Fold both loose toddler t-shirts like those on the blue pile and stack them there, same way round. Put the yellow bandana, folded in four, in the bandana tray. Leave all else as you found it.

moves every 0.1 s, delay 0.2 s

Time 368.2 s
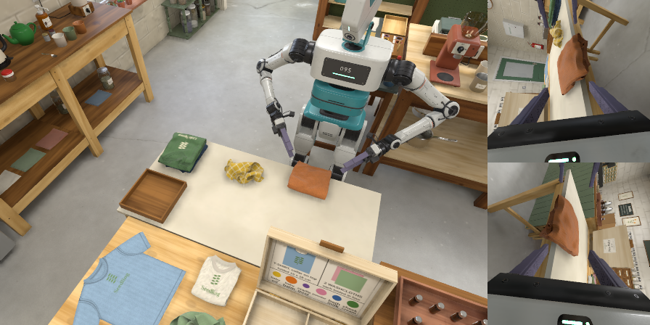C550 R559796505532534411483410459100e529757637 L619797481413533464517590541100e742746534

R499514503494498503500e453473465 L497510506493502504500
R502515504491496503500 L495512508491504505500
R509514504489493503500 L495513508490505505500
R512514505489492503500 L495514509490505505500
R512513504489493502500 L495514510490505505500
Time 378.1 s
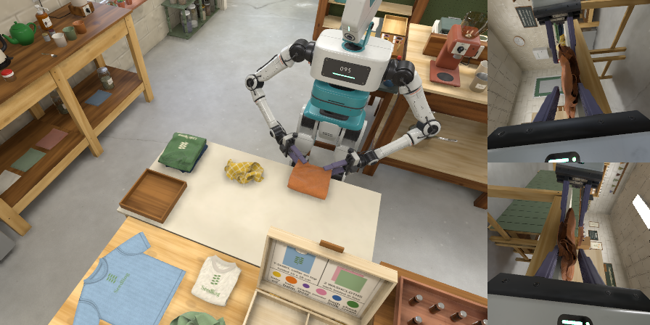C550 R576807493548505412497400493046e513760605 L598807484405505469503600507047e723763521

R500502500500500500495 L500502500500500500495
R500502500 L500503500
R500502500500501500495 L500503501500500500495
R501502500
R501502501500500500495 L500501500500500500495
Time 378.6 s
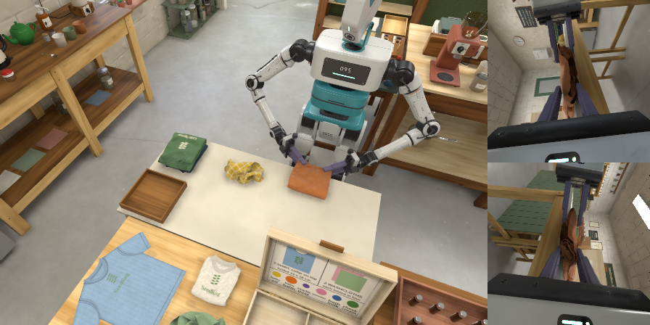C550 R576808493548505412497400493036e513760605 L598808484405505469503600507037e722763521

hold
R499500500500500500495 L500501500500500500495
hold
R500500500500500500495 L500500500500500500495
hold
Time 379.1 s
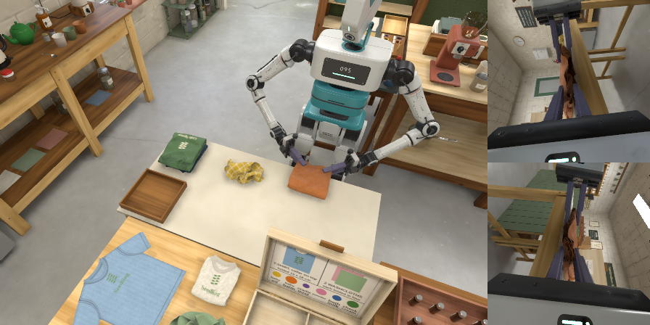C550 R576809493547505412497400493021e514761605 L598809484405505469503600507022e722763521

R500500500500500500495 L500500500500500500495
hold
R500500500500500500496 L500500500500500500496
hold
R500500500500500500497 L500500500500500500497
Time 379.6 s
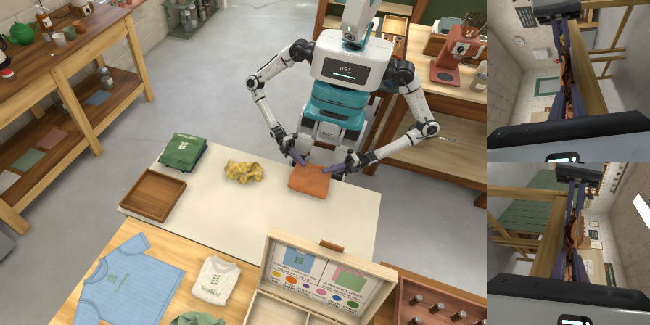C550 R576808493547505412497400493009e514761605 L597809484405505469503600506009e722763521

hold
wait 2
L500500500501500500500
R500497499502500499500 L500497499503500499500
R500492499505500498500 L500492499505500498500
R499486498509500497500 L500487498508500497500
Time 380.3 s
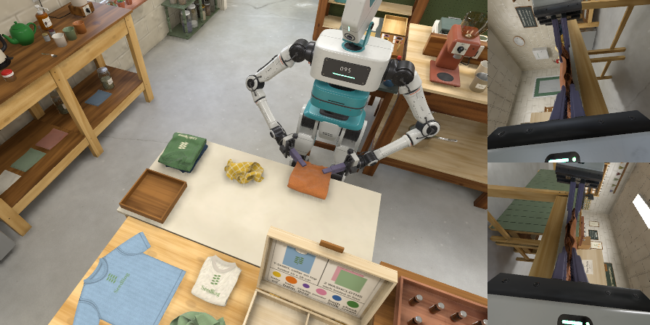C550 R576808493547505412497400493008e514761605 L597808484405505469503600508007e722763521

R498483498511500496500 L499482497511500496500
R498481496511500495500 L498481496512500495500
R498482495512500495500 L497482495512500495500
R497481493513500495500 L497481494512500495500
R497479492513500494500 L497479492512500495500
